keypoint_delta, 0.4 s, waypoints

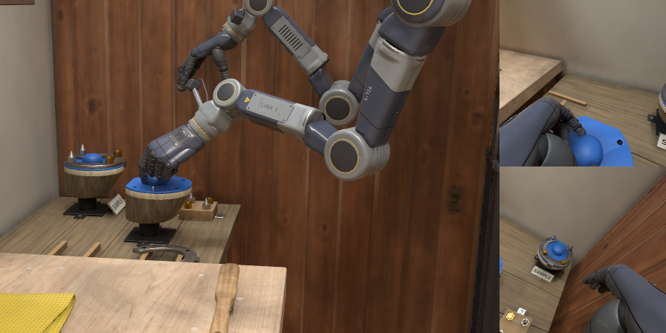R -100 205 1665, -4 100 -3, -98 -4 22, 96, tips 15 -12 123, 21 106 124, 4 106 125, -13 107 122, -28 104 102. L -192 366 1447, -33 85 41, 78 -1 63, 27, tips 15 -16 124, 15 -71 125, 6 -45 62, -10 -42 56, -22 -42 51. Base. Camera 501, 0 23 97, 100 -2 0

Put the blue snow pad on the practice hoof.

R500500500500500500500500500 L500500500510500508490501492t500507500i500488500m500501505r500502502l501502502
